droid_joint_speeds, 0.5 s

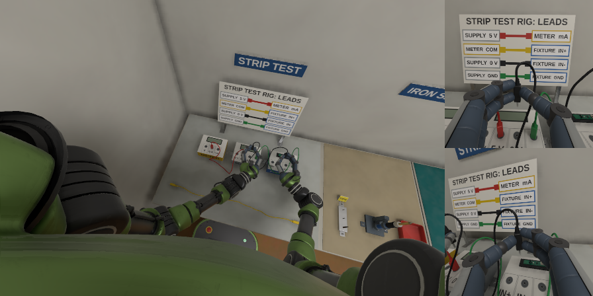R joints 19 -8 70 97 -75 -27, 535 -185 164, 97 25 -4, 25 -97 -1, 6, tips 0 -12 144, 12 10 147, -12 11 146. L joints -38 -5 69 1 22 87, 534 -23 164, 100 4 -4, 3 -100 -8, 6, tips 0 9 144, 12 -15 146, -12 -13 146. Torso joints 750. Base. Camera 93 16 986, 44 12 -89, 26 -97 0

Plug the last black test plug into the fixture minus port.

[0.00, 0.00, -0.01, 0.00, -0.01, -0.01, 1.00, 0.000, 0.000, 0.000, 0.000, 0.000, 0.000, 0.000, 0.000, 0.000, 0.01, 0.01, -0.02, -0.02, 0.02, 0.01, 1.00, 0.000, 0.000, 0.000, 0.000, 0.000, 0.000, 0.000, 0.000, 0.000, -0.091, 0.000, 0.000, 0.000]
